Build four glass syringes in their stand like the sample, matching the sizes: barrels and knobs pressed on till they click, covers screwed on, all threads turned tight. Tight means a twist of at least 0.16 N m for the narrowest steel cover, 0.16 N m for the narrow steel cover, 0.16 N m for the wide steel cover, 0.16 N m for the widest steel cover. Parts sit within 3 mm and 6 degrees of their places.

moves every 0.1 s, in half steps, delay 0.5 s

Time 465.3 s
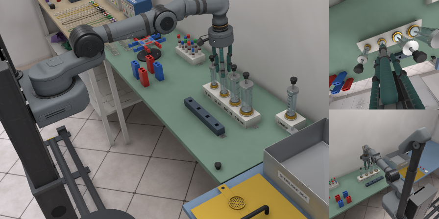C537 R533722603502600501572499431038e478646579

R502508501502612501500e498500499
R502508501503612499500e499506504
R502508501503612499500e498510506
R504508501503612499500e501506503
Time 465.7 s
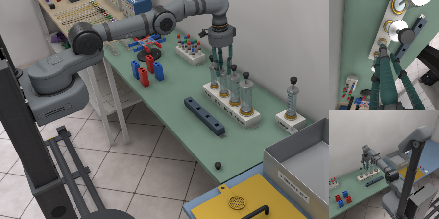C537 R533722603502600501498501400038e477647580

R504508501502612501500
R504506500502612501500e501502496
R504506500503612499500
R504506500503612499500e495502502
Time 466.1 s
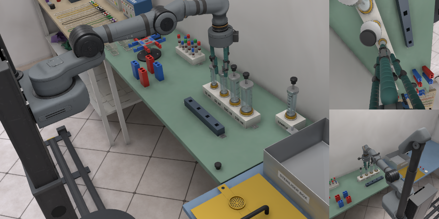C537 R533722603502600501425502434038e477647580

R504506501501612498500
R504506501500612500500e502498501
R504506500502612501500
R505506498503604499500
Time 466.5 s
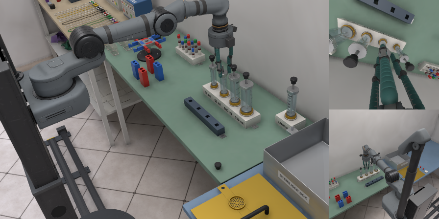C537 R533722603501600501400501510038e478647579

R504506500501566498500
hold
R504506500
R505506498500502500500
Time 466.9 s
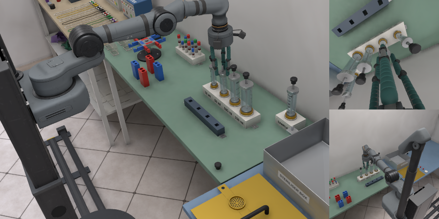C537 R532722604502600500440501580038e477647580

hold
hold
R503506499501500498510
hold
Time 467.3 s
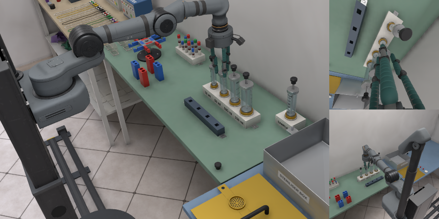C537 R532722603502600501484499599038e477648580

hold
hold
R500498500498494499500
R502496501498454499500
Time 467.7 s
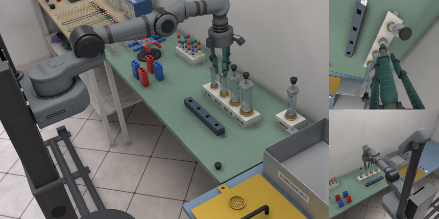C537 R533722603501600501485499599038e478648579

R502494501498412499500
R501496498498394499500
R498498499498390499500e502482501
R500500500498390499500
